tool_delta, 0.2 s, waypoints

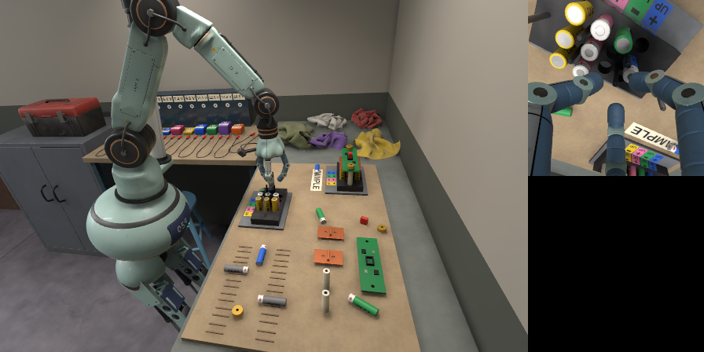R -16 487 823, 1 100 -4, 22 4 98, 29, tips 0 -22 147, 20 11 147, -20 11 147. Base. Camera 1455, -5 50 87, 100 9 0

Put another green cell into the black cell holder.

R466454492505500486499t500500500i500500500m500501500 B499500500
